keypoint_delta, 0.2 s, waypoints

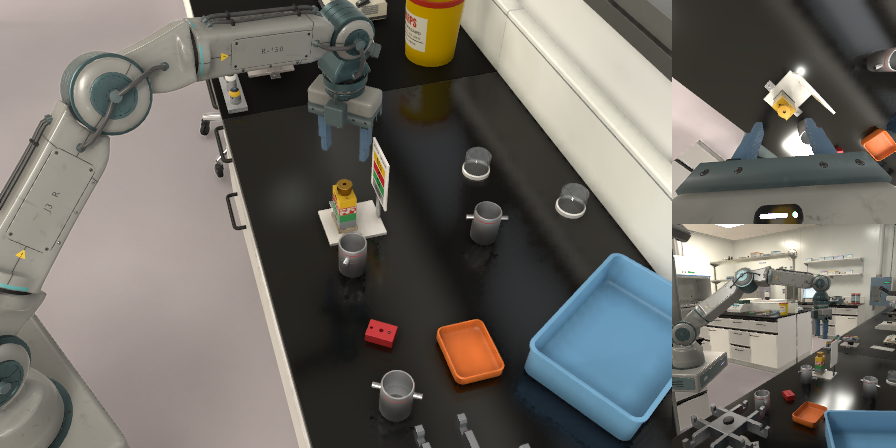R 11 748 898, 1 100 1, 91 0 -42, 60. Camera 937, 0 72 69, 100 1 0

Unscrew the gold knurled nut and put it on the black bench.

R508531501501499511488502490
